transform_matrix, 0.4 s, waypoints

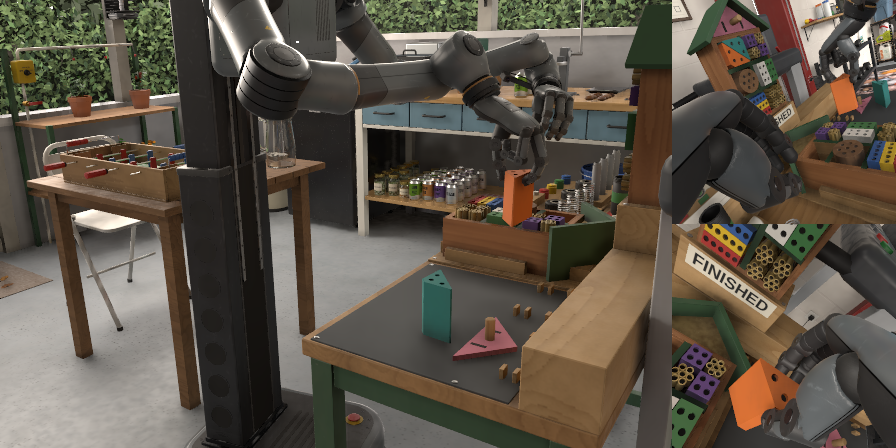R 564 -134 194, 1 1 -100, 95 -31 1, 31, tips 17 22 123, 26 70 125, 6 70 125, -13 41 61. L 570 204 211, -7 -53 -85, -52 74 -42, 10, tips 17 -34 123, 25 -60 124, 6 -60 125, -14 -60 121. Base. Camera 702 -1224 441, -38 88 -29, 92 39 -3
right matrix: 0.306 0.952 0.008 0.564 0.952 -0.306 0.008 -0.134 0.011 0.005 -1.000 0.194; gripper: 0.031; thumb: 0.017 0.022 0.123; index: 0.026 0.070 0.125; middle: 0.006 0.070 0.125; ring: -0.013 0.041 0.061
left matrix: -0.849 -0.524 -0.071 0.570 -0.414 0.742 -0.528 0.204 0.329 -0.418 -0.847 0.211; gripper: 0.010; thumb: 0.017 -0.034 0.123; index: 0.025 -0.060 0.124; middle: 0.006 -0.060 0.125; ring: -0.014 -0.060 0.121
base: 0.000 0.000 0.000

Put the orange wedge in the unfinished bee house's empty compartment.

right matrix: 0.674 0.739 0.007 0.587 0.739 -0.674 -0.001 -0.067 0.004 0.006 -1.000 0.197; gripper: 0.017; thumb: 0.017 0.028 0.123; index: 0.026 0.067 0.125; middle: 0.006 0.068 0.124
left matrix: -0.848 -0.524 -0.072 0.570 -0.414 0.741 -0.529 0.204 0.330 -0.419 -0.846 0.211; thumb: 0.016 -0.034 0.124; index: 0.024 -0.060 0.125
